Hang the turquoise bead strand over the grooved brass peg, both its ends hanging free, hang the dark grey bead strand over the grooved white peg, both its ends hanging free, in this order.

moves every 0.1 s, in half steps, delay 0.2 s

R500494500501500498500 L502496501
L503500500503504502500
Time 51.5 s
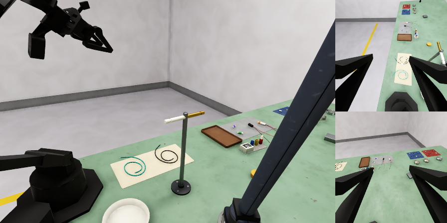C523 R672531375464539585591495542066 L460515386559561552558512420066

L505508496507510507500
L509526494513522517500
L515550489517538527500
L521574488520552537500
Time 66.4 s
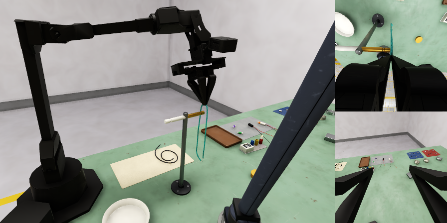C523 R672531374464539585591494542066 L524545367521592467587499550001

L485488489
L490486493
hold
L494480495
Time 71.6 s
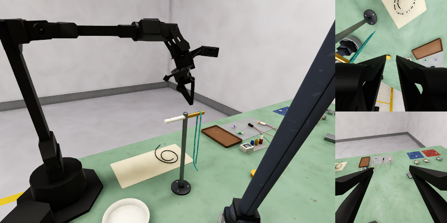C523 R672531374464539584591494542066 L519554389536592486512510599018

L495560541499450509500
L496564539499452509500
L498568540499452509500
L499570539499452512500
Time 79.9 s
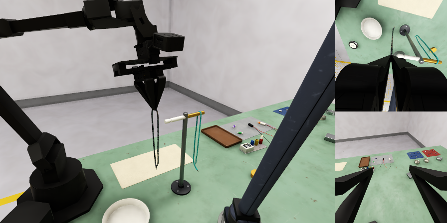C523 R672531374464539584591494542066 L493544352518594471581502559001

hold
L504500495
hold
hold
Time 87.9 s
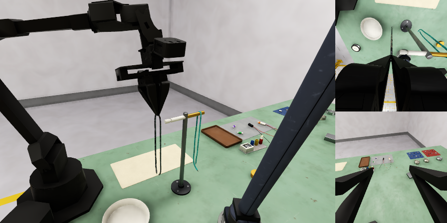C523 R672531374464539584591494542066 L494546350516594470586502551001

hold
hold
hold
hold
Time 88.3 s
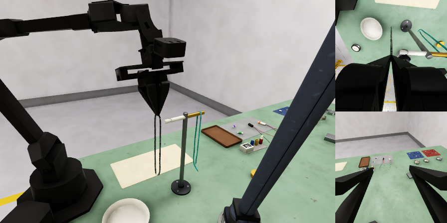C523 R672531374464539584591494542066 L494546350516594470586502551001

L508492503
L514486505501500496500
L520486510
L525486513
L528488516
L530492517
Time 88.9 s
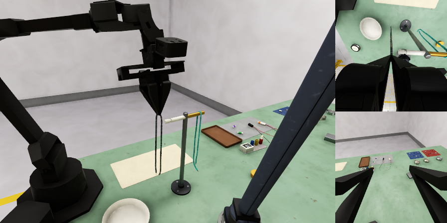C523 R672531374464539584591494542066 L495546350516594470586501551001

L528496516
L526500512
L521502508
L515504506
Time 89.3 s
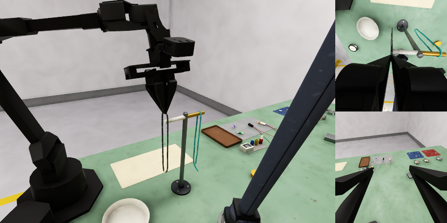C523 R672531374464539584591494542066 L499546352516594470586501551001

L510502503500500497500
L506500502
hold
hold
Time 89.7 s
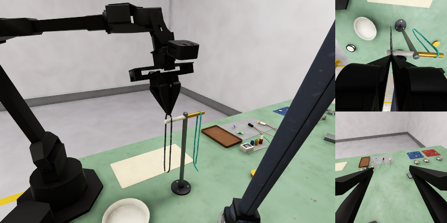C523 R672531374464539584591494542066 L501547353517594471586501551001

hold
hold
hold
hold
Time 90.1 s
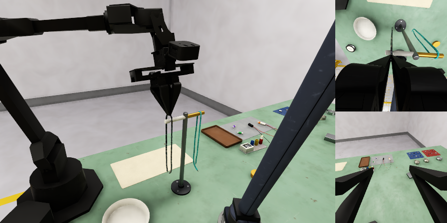C523 R672531374464539584591494542066 L501547354516594470586501551001

hold
hold
hold
hold
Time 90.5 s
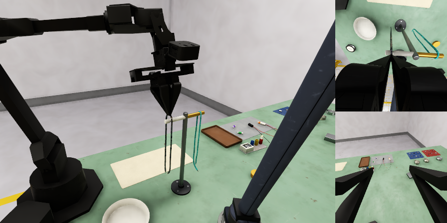C523 R672531374464539584591494542066 L501547354516594470586501551001

hold
hold
hold
hold
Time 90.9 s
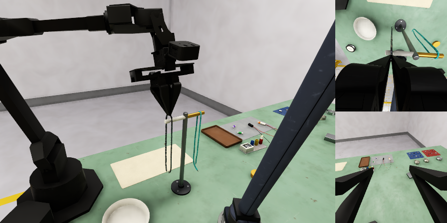C523 R672531374464539584591494542066 L501547354516594470586501551001

hold
hold
hold
hold
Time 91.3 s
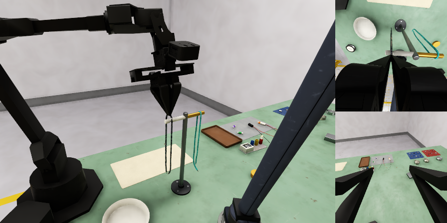C523 R672531374464539584591494542066 L501547354516594470586501551001

hold
hold
hold
hold
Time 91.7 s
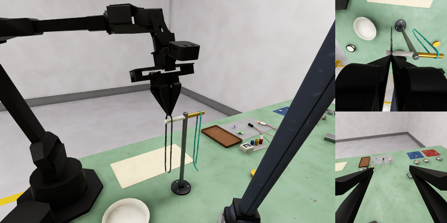C523 R672531374464539584591494542066 L501547354516594470586501551001

hold
hold
hold
hold
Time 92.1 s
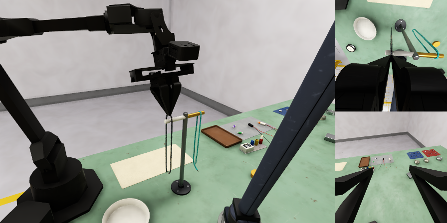C523 R672531374464539584591494542066 L501547354516594470586501551001

hold
hold
hold
hold
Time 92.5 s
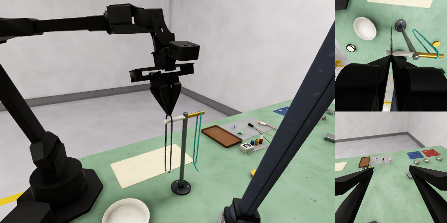C523 R672531374464539584591494542066 L501547354516594470586501551001

hold
hold
hold
hold
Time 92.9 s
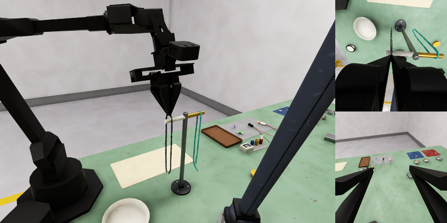C523 R672531374464539584591494542066 L501547354516594470586501551001

hold
hold
hold
hold
hold
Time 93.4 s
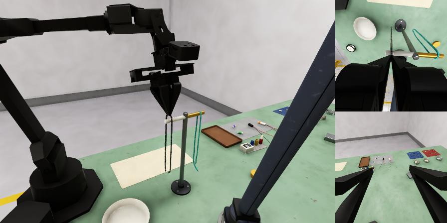C523 R672531374464539584591494542066 L501547354516594470586501551001

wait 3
L506502499
L507508497
L507512497
L504512498500500500517
L501510498
L501506498
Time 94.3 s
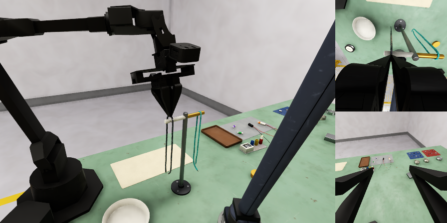C523 R672531374464539584591494542066 L502548354517594471586501551002

hold
L501500498
L502490501
L502476504500500497503
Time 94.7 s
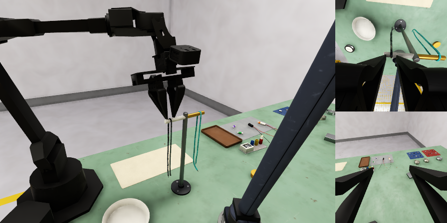C523 R672531374464539584591494542066 L502549354516594471586501551018

L502456504
L502438504501500496510
L487420501502500494500
L467412498500500493515
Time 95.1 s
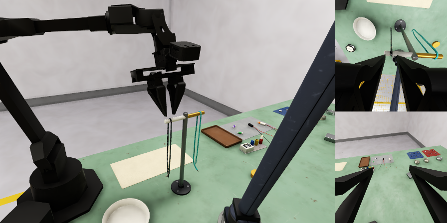C523 R672531374464539585591494542066 L502547354516594470586501551026

L436420496
L407432492502500494518
L393444491
L390458492501500496511
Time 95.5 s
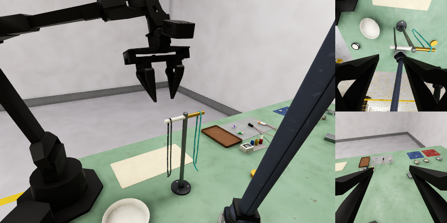C523 R672531374464539584591494542066 L496537354516594470586502551048

L401468493500502497500
L417476492
L439484493
L456488493
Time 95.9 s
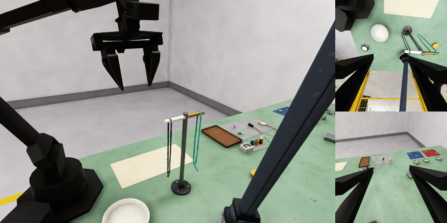C523 R672531374464539585591494542066 L481531354517594471586500551064

L472492494
L484494495500500500500
hold
hold
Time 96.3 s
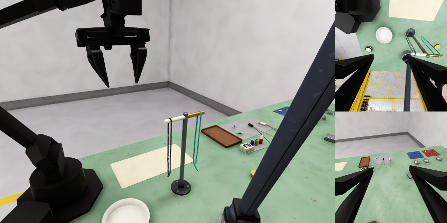C523 R672531374464539585591494542066 L475529353517594470586501551064

hold
hold
hold
hold
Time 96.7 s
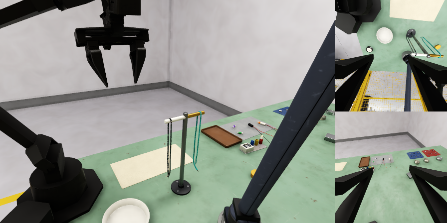C523 R672531375464539585591494542066 L475529353516594470586501550064

hold
hold
hold
hold
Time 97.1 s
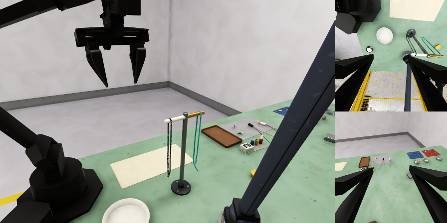C523 R672531375464539585591494542066 L475529353516594470586501550064

done
